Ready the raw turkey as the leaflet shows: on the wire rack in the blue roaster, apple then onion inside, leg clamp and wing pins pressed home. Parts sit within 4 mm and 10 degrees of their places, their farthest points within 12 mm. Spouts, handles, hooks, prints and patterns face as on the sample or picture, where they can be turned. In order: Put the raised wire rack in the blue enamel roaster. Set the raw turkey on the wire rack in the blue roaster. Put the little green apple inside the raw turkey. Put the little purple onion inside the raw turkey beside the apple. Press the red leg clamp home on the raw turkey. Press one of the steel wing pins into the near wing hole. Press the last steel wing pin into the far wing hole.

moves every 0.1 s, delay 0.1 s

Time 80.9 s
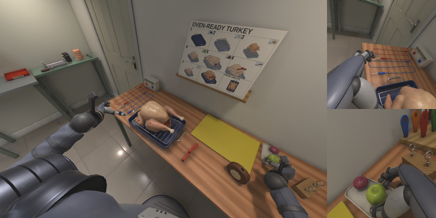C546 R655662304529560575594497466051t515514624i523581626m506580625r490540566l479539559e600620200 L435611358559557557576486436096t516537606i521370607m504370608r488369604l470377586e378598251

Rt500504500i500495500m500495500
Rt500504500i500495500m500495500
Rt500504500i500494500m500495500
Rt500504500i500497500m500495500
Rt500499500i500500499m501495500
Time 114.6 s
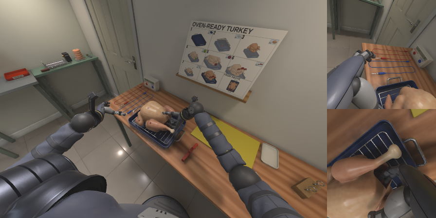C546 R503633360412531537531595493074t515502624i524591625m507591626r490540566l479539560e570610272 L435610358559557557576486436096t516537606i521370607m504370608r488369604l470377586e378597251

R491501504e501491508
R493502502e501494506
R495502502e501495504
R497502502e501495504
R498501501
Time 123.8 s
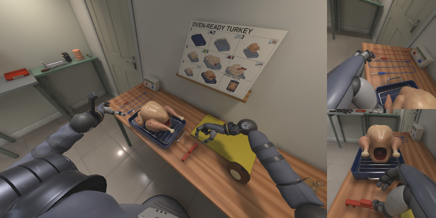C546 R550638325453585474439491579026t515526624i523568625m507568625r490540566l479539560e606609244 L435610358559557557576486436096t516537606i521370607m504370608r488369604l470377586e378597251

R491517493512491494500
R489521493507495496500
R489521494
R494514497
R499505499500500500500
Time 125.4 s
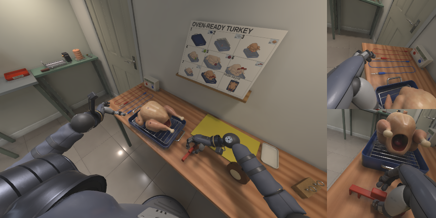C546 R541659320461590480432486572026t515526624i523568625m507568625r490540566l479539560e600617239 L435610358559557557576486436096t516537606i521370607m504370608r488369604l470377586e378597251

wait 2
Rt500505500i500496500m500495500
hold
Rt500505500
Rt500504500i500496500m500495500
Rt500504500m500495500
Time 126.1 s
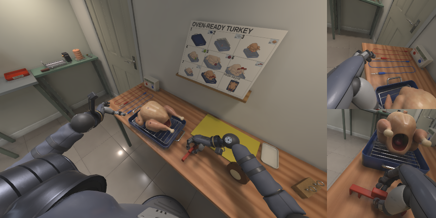C546 R541659320461590480432486572017t515531624i523564625m507563625r490540566l479539560e600617238 L435610358559557557576486436096t516537606i521370607m504370608r488369604l470377586e378597251

Rt500504500i500496500m500495500
Rt500504500i500496500m500495500
Rt500499500i500496500m499500500
Rt500507498i500498499m499497498r500500499
Rt502521492i499493497m499491495r500500497l500500498
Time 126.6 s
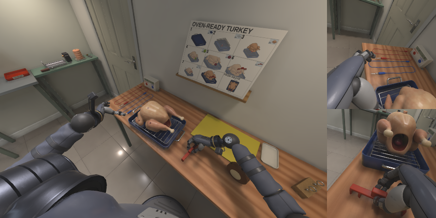C546 R541659320461590480432486572012t515532625i524560626m506559626r490540566l479539560e600617239 L435610358559557557576486436096t516537606i521370607m504370608r488369604l470377586e378597251

Rt504532486i498488495m499486493
Rt504533484i497486494m499485492r500500497l501500497
R500493500t504531485i497485494m499484492r500500497
R500481500r500500497l501501497
R501473500r500500497
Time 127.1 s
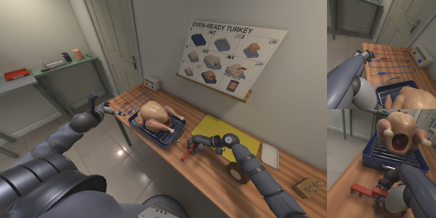C546 R540657320461590480432486572008t515536624i523560625m504558625r490540562l479539556e601616239 L435610358559557557576486436096t516537606i521370607m504370608r488369604l470377586e378597251

R500472500r500500497l500500498
R500479500t503531486l500500498
R500490500r500501497l500500498
hold
hold
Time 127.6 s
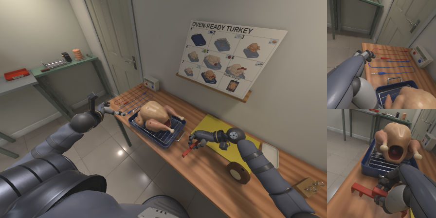C546 R541647320461590480432486572008t515536624i523560625m503557625r491541558l479540553e603614240 L435610358559557557576486436096t516537606i521370607m504370608r488369604l470377586e378597251

Rt503531485r499501499l500501499
R498493502499499500500
R496479507498496500500
R492466513498494499500t502531485r500501499l500501499
R488458518497493499500
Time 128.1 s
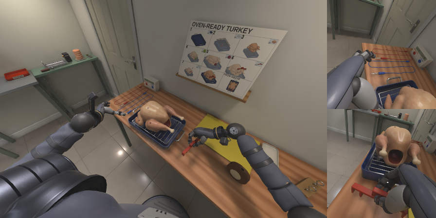C546 R539638323462590476428488568008t515536624i523560625m503557625r490542557l478541552e603611247 L434610358559557557576486436096t516537606i521370607m504370608r488369604l470377586e378597252

R485456522496492499500
R482456525497493499500
R480459527499494500500
R478462530500495501500
R475467533500495501500
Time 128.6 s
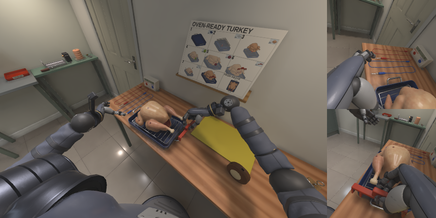C546 R529615337466589468420491559008t514536624i522560625m503558625r490542556l478542551e594598270 L435610358559557557576486436096t516537606i521370607m504370608r488369604l470377586e378597251

R472474536501495502500
R473489533502496502500
R478509525503497501500
R486523515503498501500
R495527506
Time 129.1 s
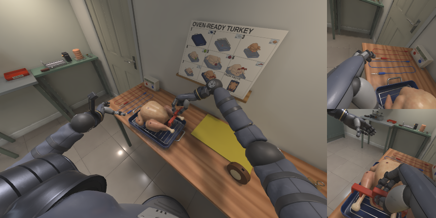C546 R516613352467589468416487552008t514536624i522560625m503558625r490542556l478542551e578590284 L435611358559557557576486436096t516537606i521370607m504370608r488369604l470377586e379597251

R500521501t501530485i498484493r500501500
R501510500
hold
hold
L500500500
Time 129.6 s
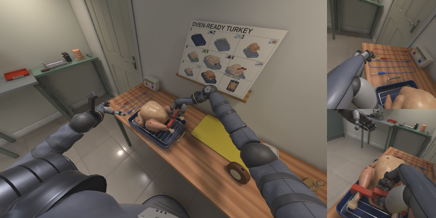C546 R516619353466589468416487552008t513535624i522559624m503558625r490543556l478542551e576592283 L435610358559557557576486436096t516537606i521370607m504370608r488369604l470377586e378597251

R501502499499501499500
R500507499499503498500
R500511499499503498500
R500512499
R500512500
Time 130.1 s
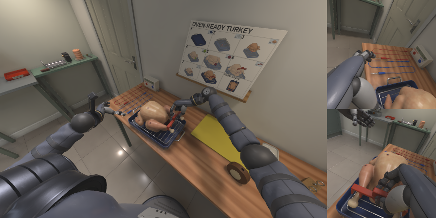C546 R516623352467589468417490555008t513535624i522559624m503558625r490543556l478542551e576594282 L435610358559557557576486436096t516537606i521370607m504370608r488369604l470377586e378597252

R500512500
R500510500e501501499
R500508500
R501507500
R500508499
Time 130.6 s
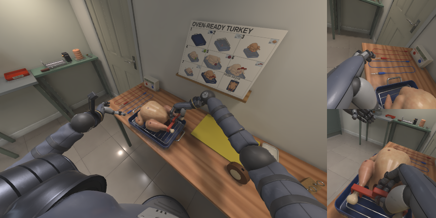C546 R516628353467589468417489555008t513536624i522559624m503558625r490543556l478542551e576594282 L435610358559557557576486436096t516537606i521370607m504370608r488369604l470377586e378597252

R500510500
hold
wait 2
R500505500
R501502500
R501499500
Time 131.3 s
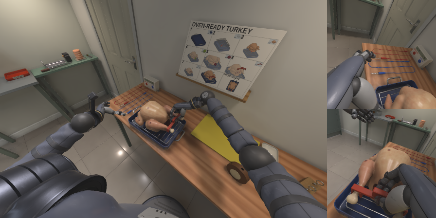C545 R516628353467589469417489555008t513535623i522559624m503557624r490543556l478542551e576594282 L435610358559557557576486436096t516537606i521370607m504370608r488369604l470377586e378598252

R500497500
R500496500
hold
hold
R501498499t501524491i499488496m502487494
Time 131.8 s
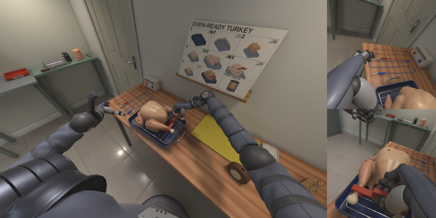C546 R516627352468589468417490555008t513535624i522559624m503557625r490543556l478542551e576594282 L435610358559557557576486436096t516537606i521370607m504370608r488369604l470377586e378597251

R501500499t500508498i500496499m501496499
Rt500499500i500501500m500501500
Rt500498500i500502500m499502500 L501500499
R501499499t500497499i500503499m499503499
R501496500t500496500i500504500m499504500
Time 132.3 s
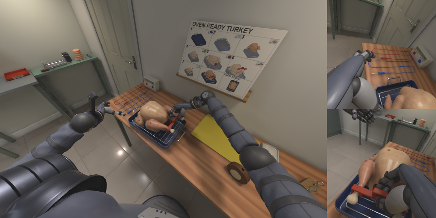C546 R516627353467589468417489555013t513532624i522562625m503560625r490543556l478542551e576594282 L435610358559557557576486436096t516537606i521370607m504370608r488369604l470377586e378598252

R500489500t501493500i500508500m501507500r500498503l501498502
R499484499i501506501m502506501r500497504l501497503
R500488500t502497500i501502500m503504500r500499505l500499504
Ri501499500r500499503l500499503
R500500500i501499500l500500502
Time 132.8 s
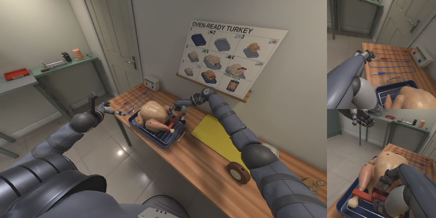C546 R516622353467589468417490555026t515526624i523567625m506567625r490541561l478539555e577593283 L435610358559557557576486436096t516537606i521370607m504370608r488369604l470377586e378598252

Rr500500502l500500502
R500498499r500500502l500500502 L502500500
R500486498500501500500 L514501501503504500500
R501473496500503499500r500500502l501500502 L528502503507508500500e505506507
R501462489500506499500r500500502 L540503503510511501500e508511510
R502456483499509499500l500500502 L548503501511514502500
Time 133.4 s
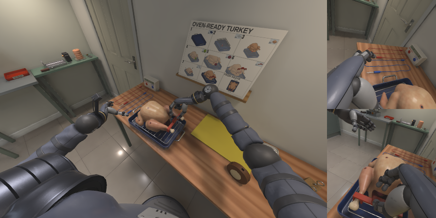C546 R516614351467589469419490558026t515526624i524567625m506567625r490541564l479539558e582592281 L444611359563554556570491429096t516537606i521370607m504370608r488369604l470377586e380601255

R503453480499510499500r500500502l500500501 L552503497511515503500
R504453479499511499500 L553502494511514504500e517520512
R505455477499512498500 L552502491511514505500e518519512
R508458474500513498500 L552502488510514506500e518518512
R515466471501515498500 L552502484509513507500e519517513
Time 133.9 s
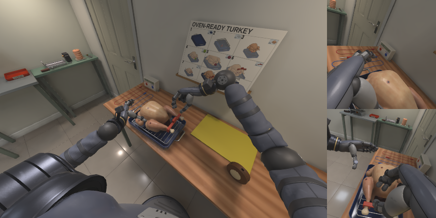C546 R518589340464590476433493574026t515526624i524567625m506567625r490540566l479539559e594587277 L473613356574548547548512413096t516537606i521370607m504370608r488369604l470377586e390612261

R523480469502515497500 L551501482508513507500e520517513
R528503473504513497500 L551502481508513508500e522517513
R530525479505510497500 L550504480507512509500e524516514
R528538487504508497500 L550506479506511509500e527516514
R524543493503507497500 L549507479506510510500e529516513
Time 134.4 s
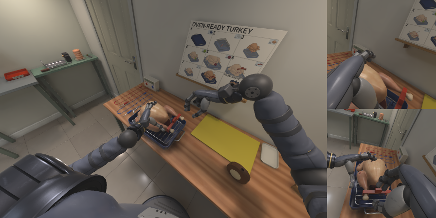C546 R532589327465593492453490588026t515526624i524567625m506567625r490540566l479539559e609592261 L501614345576554537523531408096t516537606i521370607m504370608r488369604l470377586e404622269

R522545496503506496500 L548509480506510510500e532515513
R521546498503506496500 L546510481505509510500e532514512
R519544500503509495500 L538508484504507508500e528510509
R516540501502511494500 L527507488503505506500e520507506
R511528502501510494500 L514504494502503503500
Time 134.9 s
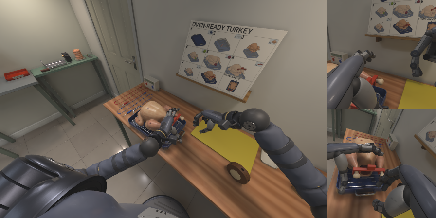C546 R544614325472596502466488593026t515526624i524567625m506567625r490540566l479539559e613602244 L525620334571563532502543410096t516537606i521370607m504370608r488369604l470377586e419628274

R505516502500508495500 L503501499
R502507502
R500502501500501499500
hold
hold
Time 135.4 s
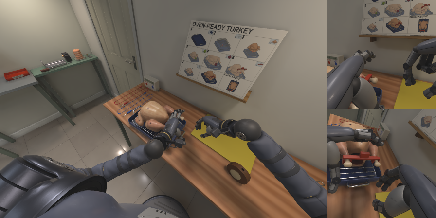C546 R547620326478597505475490596026t515526624i524567625m506567625r490540566l479539559e612603242 L527620333570564531500544410096t516537606i521370607m504370608r488369604l470377586e420629274

hold
hold
L499500499
hold
hold
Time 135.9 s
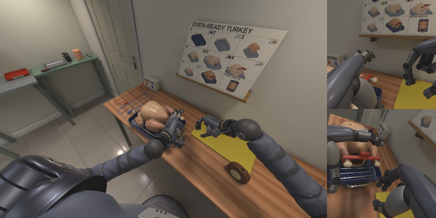C546 R547620326478597505475490596026t515526624i524567625m506567625r490540566l479539559e612603243 L527620333570564531500544410096t516537606i521370607m504370608r488369604l470377586e420629274

hold
B500500497
B500500490
B501500479
R501500499 B502500469
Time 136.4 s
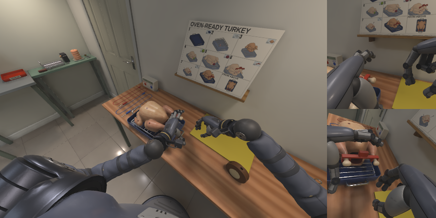C546 R547620326478598505475490596026t515526624i524567625m506567625r490540566l479539559e613603243 L527620333570564531500544410096t516537606i521370607m504370608r488369604l470377586e420629274

L502500500500500501500 B502500459
B502500450
R501500499 B503500443
R501500499500501500500 B503500436
B503500431
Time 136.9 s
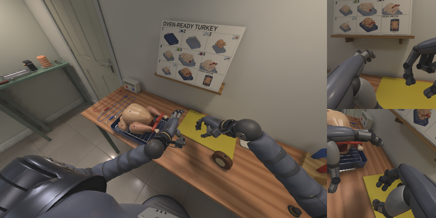C546 R547620326478597505475490596026t515526624i524567625m506567625r490540566l479539559e613603242 L527620333570564531500544410096t516537606i521370607m504370608r488369604l470377586e420629275

L501500499 B503500427
B504500424
B504500422
B503500422
B503500424
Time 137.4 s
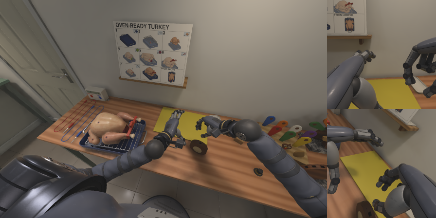C546 R547620326478597505475490596026t515526624i524567625m506567625r490540566l479539559e612603242 L527620333570564531500544410096t516537606i521370607m504370608r488369604l470377586e420629274

B504500427
B504500432
R500500500 B503500438
B502500445
L499499500 B502500453
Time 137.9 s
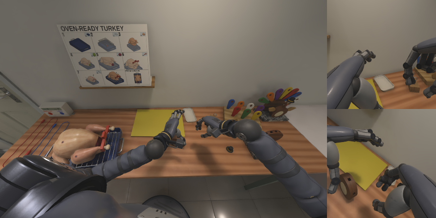C546 R547620326478597505475490596026t515526624i524567625m506567625r490540566l479539559e612603242 L527620333570564531500544410096t516537606i521370607m504370608r488369604l470377586e420629274

B502500463
R499500500 B502500472
R498500501 B501500482
R498500501500499500500 L498500501
hold
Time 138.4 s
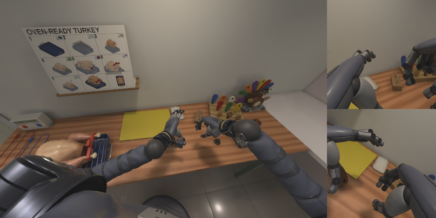C546 R546620326478597505475489596026t515526624i524567625m506567625r490540566l479539559e612603242 L527620333570564531500544410096t516537606i521370607m504370608r488369604l470377586e420629274

hold
hold
hold
hold
Lt500499500i500501501
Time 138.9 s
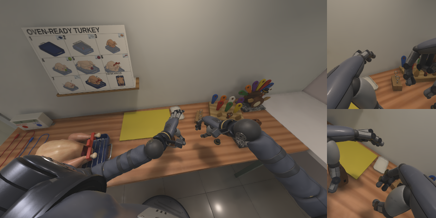C546 R547620326478597505475489596026t515526624i524567625m506567625r490540566l479539559e612603242 L527620333570564531500544410096t516537606i521370607m504370608r488369604l470377586e420629275

Lt500496504i501506505m500503502r500507504l499498498
Lt503489510i502514512m501510509r499538511l501515513
Lt499481514i502520514m502514512r501579492l505555517
Lt499480512i502519511m502516512r502580463l509580493
Lt499486507i501513506m501516509r503551452l508566462
Ll504531457
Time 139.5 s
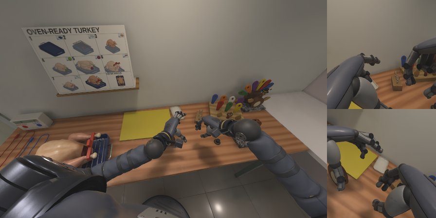C546 R547620326478597505475489596026t515526624i524567625m506567625r490540566l479539559e612603242 L527620333570564531500544410096t515517621i524391622m506385621r489454588l476446596e420629275

Lr501502488l501506478
Lt499499501l500500493
Lr500500499
hold
Ll501500499
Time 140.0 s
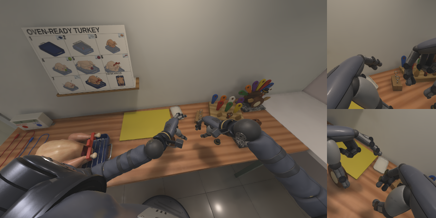C546 R547620326478597505475489596026t515526624i524567625m506567625r490540566l479539559e612603242 L527620333570564531500544410096t515512623i524394624m506394625r490460566l478461561e420629275

hold
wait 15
R513500492501504501500t500499500i500501500m501501500 L514500507499498505500t500490501i500509501m501506500
R528500485502509501500 L529501515498497510500t500483501i500517501m501513500
R541501481504512502500 L541500522498497514500i500516501m500513500
R549501481505514503500 L546499527497496517500t500488500i500514500m500513500e563493539
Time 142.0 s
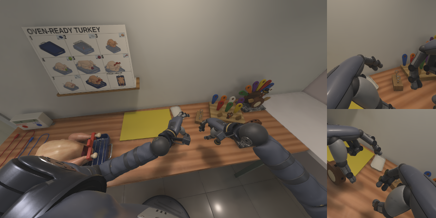C546 R555620322478597509484487598027t515526624i524568625m507568625r490541566l479539559e618602230 L535621338562572532498542409080t515500624i524407625m507403625r490460566l479461560e437630283

R552499487505516503500 L544498532497497518500t500486500i500514500m500513500e558479551
R551498495504517503500 L539498537498499518500t500485500i500513500m500512500e551472549
R549496506504517503500 L533500542498500518500t500486500i500513500m500512500e548470538
R547494516505517504500 L530504543498501518500t500490500i500510500m500512500e544469530
R542493527505517505500 L526512543498501518500t500493500i500504500m500512500
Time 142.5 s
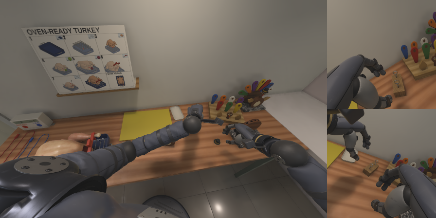C546 R583619320477594525515478596028t515526624i524568625m507568625r490541566l479539559e624596212 L556622358533590530487536407041t515480624i524427625m506421625r490460566l479461560e466616306

R536492535504516505500 L523521541498501518500t500498500i500503500m500505500
R527490542503515504500 L519532536498500515500t500498500m500504500e530468518
R519489547503515504500 L514538529498499511500t501498500i500503500m500501500l500500499e522468518
R511488550503515504500 L506536520499499506500t500499500i500501500m500502500e513477512
R504488551502514505500 L501529511t500497500i500501500e505487507
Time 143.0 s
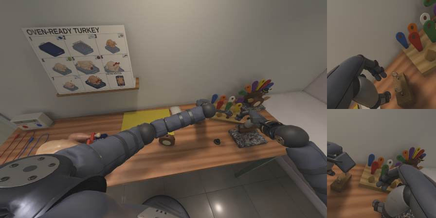C546 R599613342478589539545474585028t515525624i524568625m507568625r490541566l479539559e617602231 L566636377506596526478527406029t515475624i524432625m506431625r490460566l479461560e481599315

R498487551501513505500 L499517504t499500500i500499500e500495503
R493486550500513504500 Lt500501500
R487485549500513504500 Lt500501500
R484486547500512504500
R485488538500510503500
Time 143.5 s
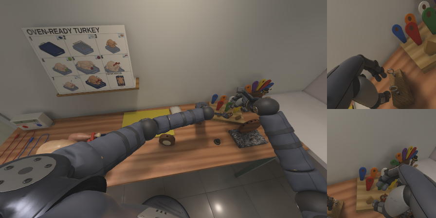C546 R597606370479587545567479571028t515525624i524568625m507568625r490541566l479539559e602601260 L566643379506596526478527406029t515475624i524431625m506431625r490460566l479461559e481598315

R487491527500507502500
R492495514500504501500
hold
hold
hold
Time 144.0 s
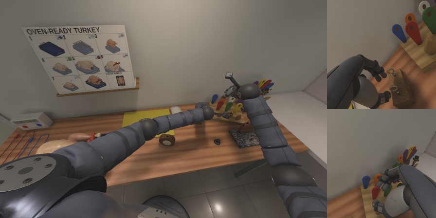C546 R593603380481587546574482565028t515525624i524568625m507568625r490541566l479539559e597598268 L566643379506596526478527406029t515475624i524431625m506431625r490460566l479461559e481598315

L502509502t500496500i500503500m500504500e503497500
L503517505500501500500t500495500i500504500e506494501
L503517505t500495500i500504500m500505500e506495500
L502514503i500504500e506496499
L501512503t500497499i499501500e506497499
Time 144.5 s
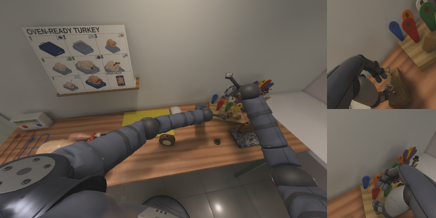C546 R593603380481587546574482565028t515525624i524568625m507568625r490541566l479539559e597598268 L567649380506596526477527406020t515470624i524435625m506436625r490460566l479461559e484596315

L500511503t500499500i500502500m500501500e505497498
Lt500497500i500501500m500502500
L500502500t500500501m500501500
Lt500497499i500502499m500502499
L500500500t500501500i500501500m500499500
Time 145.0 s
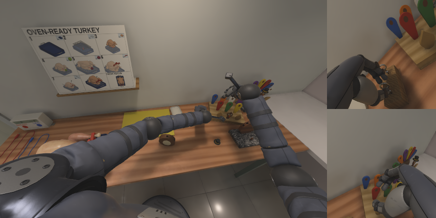C546 R593603380481587546574482565028t515525624i524568625m507568625r490541566l479539559e597598268 L567653381506596526477527406015t515468624i524438625m506438625r490460566l479461559e486595315

Lt500496500i500503500m500504500
L500499500
Lt500496500i500504500
Lt500495500i500504500m500505500e500495504
Lt500496500i500504500
L500499501499499500500t500496500i500504500m500504500
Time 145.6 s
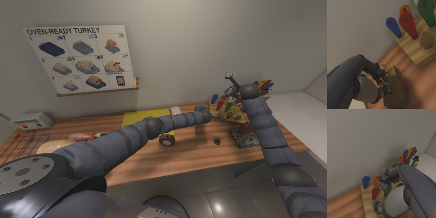C546 R593603380481587546574482565028t515525624i524568625m507568625r490541566l479539559e597598268 L567653381506596526477527406004t515462624i524443625m506444625r490460566l479461559e486594316

Lt500496500i500504500m500505500e502495502
Lt500496500i500504500
Lt500498499i499501499m500501499
Lt501491497i499503499m499502498r500499498l500500499
Lt501485493i498506497m499505496r500500497l501500497
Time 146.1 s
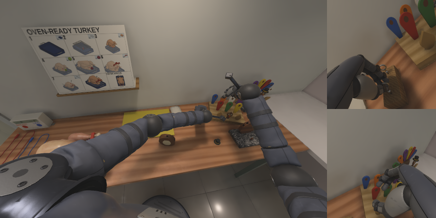C546 R593603380481587546574482565028t515525624i524568625m507568625r490541566l479539559e597598268 L568653381506597525478526406000t515459625i524446625m506447625r490460566l479461559e486592316

L500499500t502484493i498507497m499507496r500500497
L500491500i498508497m500508496r500500497e497494506
L500484500r500500497l501500497e494488510
L500481499r500500497e494489509
L500480499r500500497e494491507
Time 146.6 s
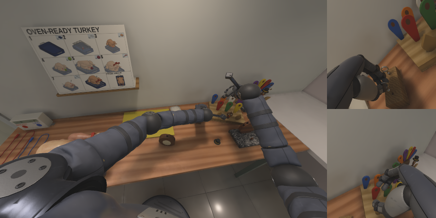C546 R593603380481587546574482565028t515525624i524568625m507568625r490541566l479539559e597598268 L568648381506596526478526406000t515457623i523447625m507447625r490460561l479461555e484589319

L500480500r500500497l500500498e496491507
L500481500
R500500500 L500489500
Li499506497r500499498l500499499
hold
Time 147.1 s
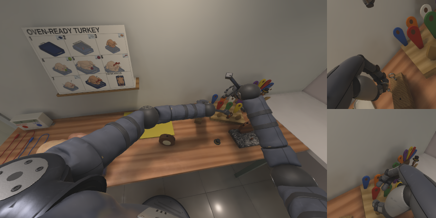C546 R593603380481587546574482565028t515525624i524568625m507568625r490541566l479539559e597598268 L568640381506597525478526406000t515457623i523448625m507447625r491460558l479461553e483586322

hold
R494512501 L485493501499502497500t502486495i499506498r499499499l500499499
R487526502e494509497 L470486502498505494500
R480536504 L457481504497507492500
R476540506 L450478504496509491500r500498499l500499499
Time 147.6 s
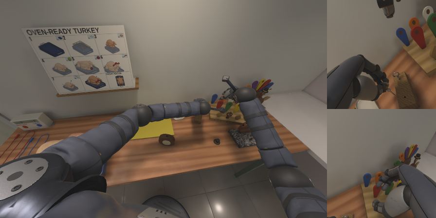C546 R589611381481587546574482565028t515525624i524568625m507568625r490541566l479539559e593602267 L559636382513596523475526407000t515457624i524447625m507447625r490459556l478459551e464587328

R476545506 L447477503495510491500e426493510
R479545508 L448476501496509491500e429489504
R482543512 L450475501496509490500e433487498
R485541515 L450475501497509491500e436485493
R489533514 L450474500498509491500e440482489
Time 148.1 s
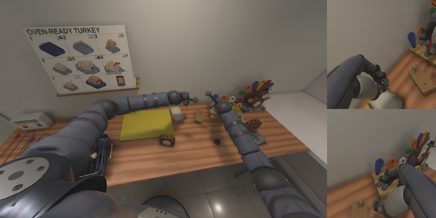C546 R578635386481587546574482565028t515525624i524568625m507568625r490541566l479539559e582608269 L532623383532594513464525410000t515457624i524447625m507447625r490457556l478458550e427581329

R493524511 L450473499498508491500
R497512506 L452471497500507491500
L454469494502507492500
L458466488505506494500
L464464483509504496500
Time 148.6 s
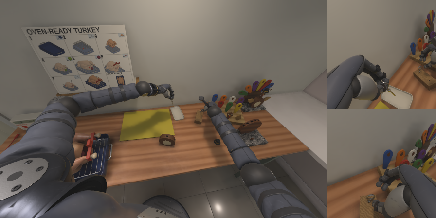C546 R575644390481587546574482565028t515525624i524568625m507568625r490541566l479539559e578607272 L506606381548587508456532416000t515457624i524447625m507447625r490457556l478458550e398570318

L475465478513501499500
L483465474516499502500
R501500500 L484465474516499504500
L481466476514499505500
L479473483510499504500
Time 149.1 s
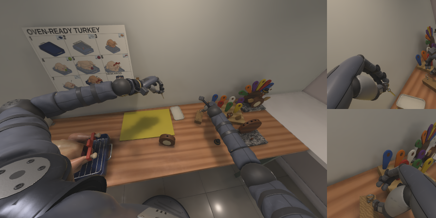C546 R575644390481587546574482565028t515525624i524568625m507568625r490541566l479539559e578607272 L493586369547583531454553428000t515457624i524447625m507447625r490457556l478458550e383563305

L480480490505500501500
L488490496502501500500
hold
hold
L501500501
